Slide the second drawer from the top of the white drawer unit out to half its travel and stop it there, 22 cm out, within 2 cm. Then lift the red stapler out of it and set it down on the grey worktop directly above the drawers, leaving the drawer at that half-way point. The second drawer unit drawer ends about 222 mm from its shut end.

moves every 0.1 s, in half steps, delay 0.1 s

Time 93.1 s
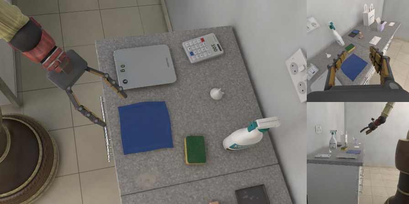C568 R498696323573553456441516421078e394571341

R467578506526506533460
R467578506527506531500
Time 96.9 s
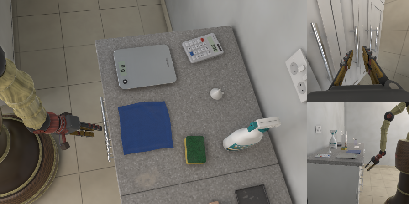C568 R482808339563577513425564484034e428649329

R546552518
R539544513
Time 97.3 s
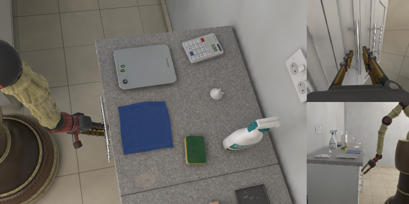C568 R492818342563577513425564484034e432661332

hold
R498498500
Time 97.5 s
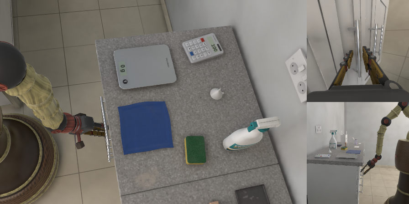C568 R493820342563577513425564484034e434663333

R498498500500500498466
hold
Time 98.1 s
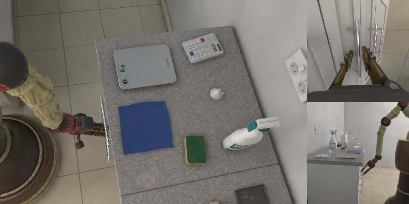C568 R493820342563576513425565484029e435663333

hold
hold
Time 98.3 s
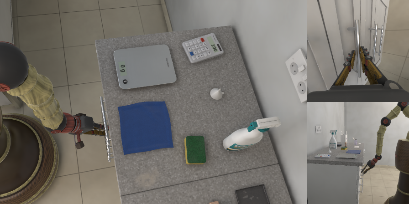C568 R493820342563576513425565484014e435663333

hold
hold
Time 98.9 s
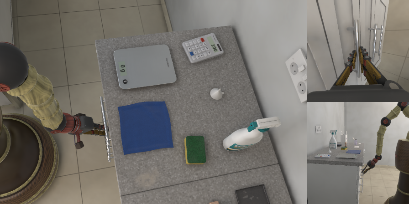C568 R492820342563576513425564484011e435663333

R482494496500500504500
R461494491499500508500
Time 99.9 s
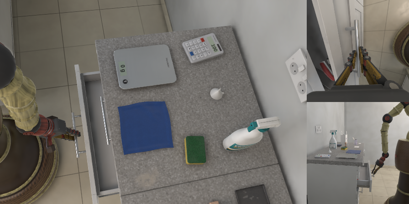C568 R458820335544589509413545481011e431654328

R412492482496500516500
R427492485496500514500
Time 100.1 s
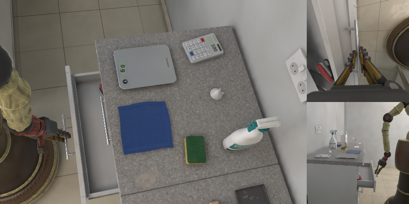C568 R449820333539592508410540481011e430653327

R447492490497500512500
R461486493499500510500
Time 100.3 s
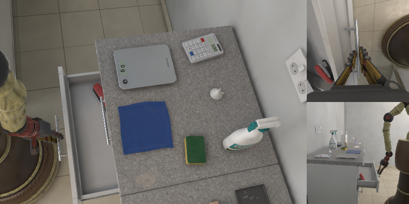C568 R442820332535593507409536480011e429652325

R478486497
R488488499
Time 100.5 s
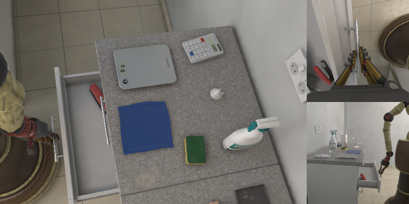C568 R439820331532594507408533480011e429651325

Re544498499
Re544498499
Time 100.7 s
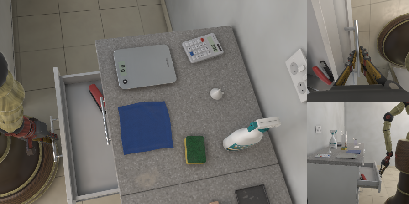C568 R439820331532594507408533480011e429651325

Re534498500
Re524496501
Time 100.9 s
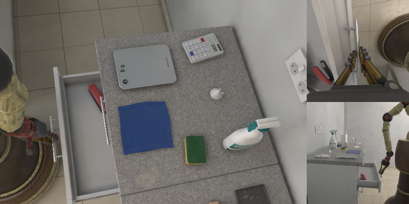C568 R439820331532595507408533480011e431651324

Re524496501
Re524496501
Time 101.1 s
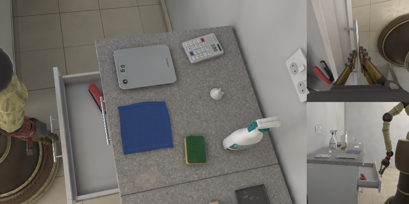C568 R439820331532595507408533480011e431651324

R498490500500500500500
hold
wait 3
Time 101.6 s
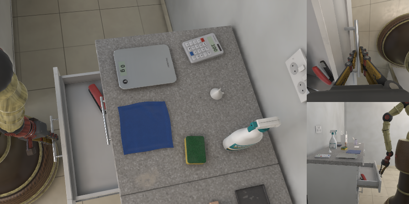C568 R439820331532595507407532480011e432651324

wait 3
R498498500500500500517
hold
hold
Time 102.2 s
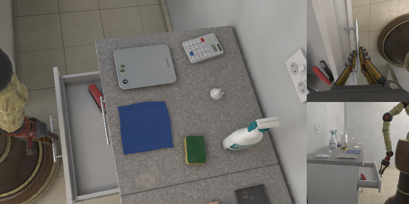C568 R439820331532595507407532480011e432651324

hold
hold
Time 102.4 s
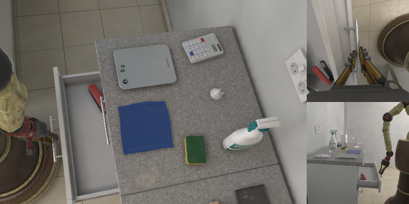C568 R439820331532595507407532480011e432651324

hold
R500496500
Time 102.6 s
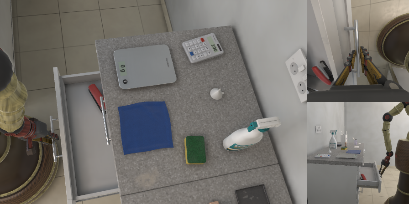C568 R438820331531595507407532480019e432651324

hold
R498490500
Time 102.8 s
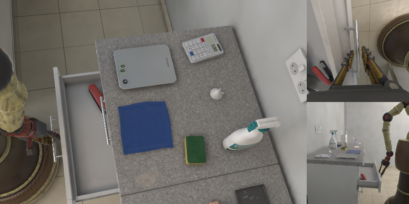C568 R438820331532595507407532480028e432651324

R488466499
R482438500502502500500
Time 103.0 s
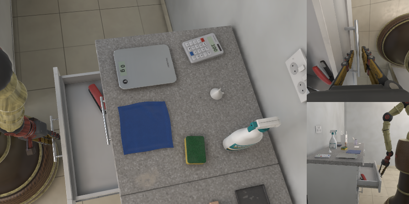C568 R438819331531595507407532480028e432651324

R479412510503502506500
R483402522506502515500
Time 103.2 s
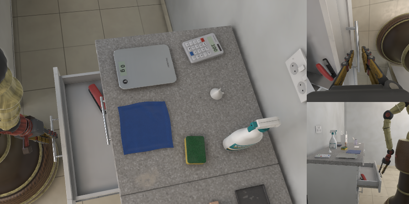C568 R436812331531595507407532481028e430645324

R495398542506496521500
R509406559501490522539
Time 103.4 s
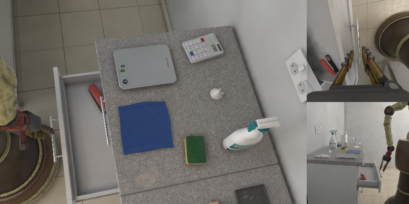C568 R435802334526596509405527482028e429635326

R529422578495482522500
R541444583492478519500
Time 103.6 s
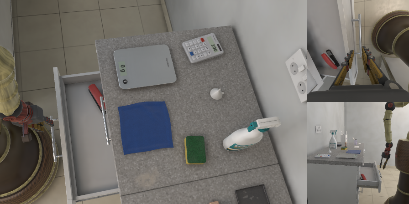C568 R436793340518598510404520478028e428624331

R541468565490480513500
R529486544491486507500
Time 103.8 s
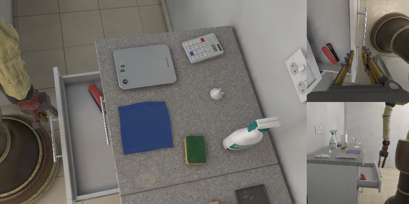C568 R441788349511599507405513470031e428616341

R523494529494490503500
R521494527494492501500e498502532
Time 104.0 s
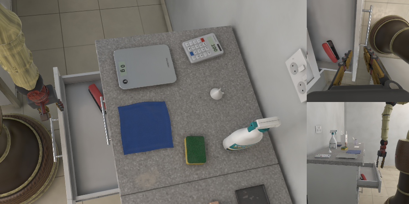C568 R443788353509599504406510466046e427615346

R520494533496492504500
R520496537494492503500
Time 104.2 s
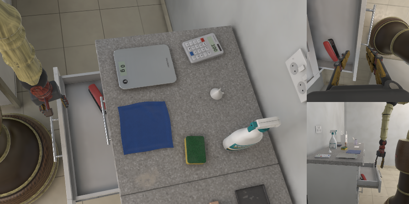C568 R446787355509600502407509463063e425615349

R538494551484490500500
R555490567472486495500
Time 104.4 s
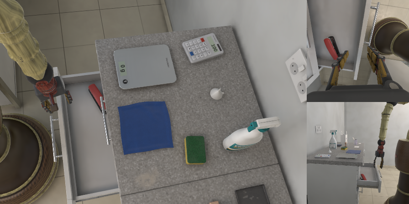C568 R448787360506600502408506461067e425615352

R571486583463484488500e456542581
R578488594463486486500
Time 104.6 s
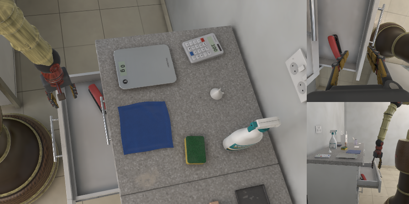C568 R454786367508599491411503455067e415619356

R570508591466490482500
R562522586466494478500
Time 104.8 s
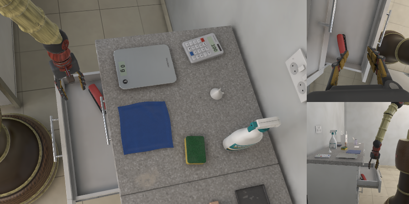C568 R462786377513597479413501451067e415623365

R544536572469494474500
R537544565471494472500
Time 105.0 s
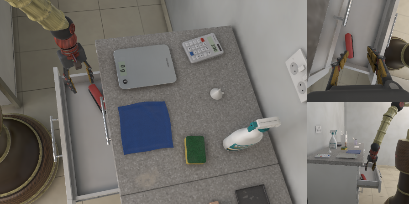C568 R468789385520592468414501449067e414631374

R524546549477496473500
R518538536484498478500
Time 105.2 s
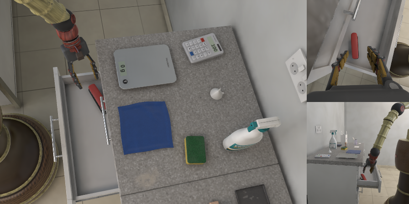C568 R471794392529586459415503447067e413641382

R510522519494498485500
R503508506499498494500
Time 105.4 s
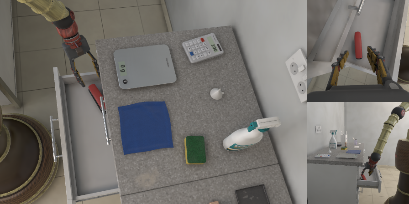C568 R473798395535582454415506447067e412649387

hold
hold
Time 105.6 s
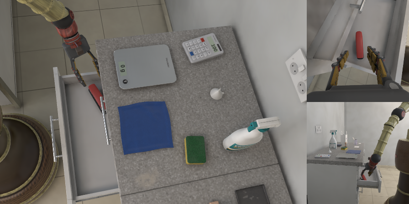C568 R473799396536581454416507447067e411651388

hold
hold
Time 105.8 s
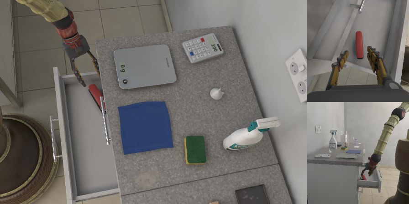C568 R473799396536581455416507446067e411651388

hold
R498496496
R497496494
hold
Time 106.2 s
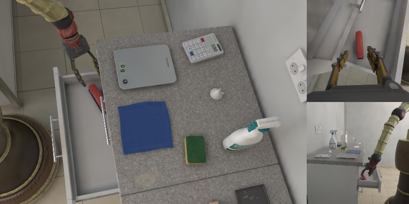C568 R473799396536581455416507446067e411651388

hold
hold
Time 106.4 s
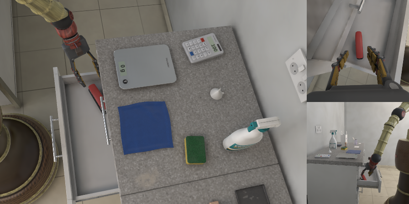C568 R473799395536582455416507446067e411651388

R508514483500500500496
R516534466
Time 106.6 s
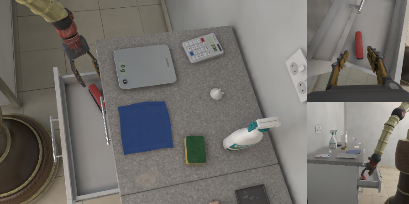C568 R473799395536582455416507446067e411651388

R522556448
R528564447
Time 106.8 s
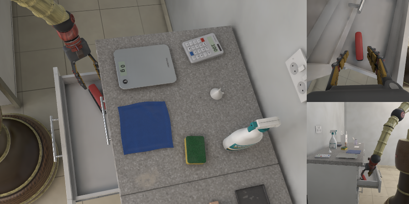C568 R474802392536581454416507446067e413654387

R526562453500500500500
R522552464
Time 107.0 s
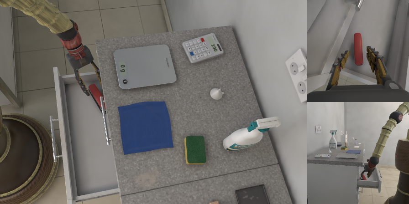C568 R477809387535582454416507447063e416660385

R519540476
R513530479
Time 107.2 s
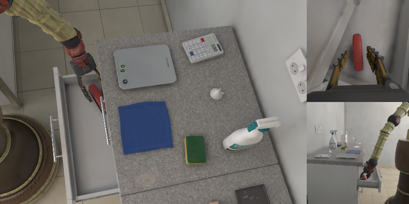C568 R480815383535581454415506447063e418665383

R508516487
hold
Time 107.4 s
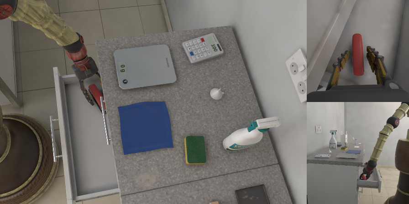C568 R482818381535581454416506447063e420668382

hold
R498496500502500500460
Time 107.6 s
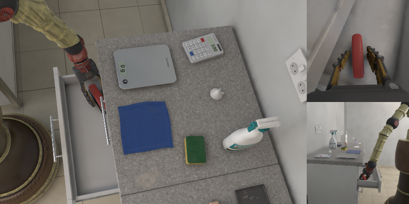C568 R482819380535581454416507447063e420669382

R498496500502500500460
R500496498500500500460
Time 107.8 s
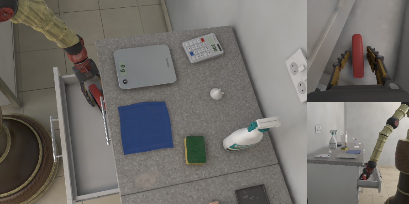C568 R482819381535582454416507447063e420669382

hold
R498496500500500500460
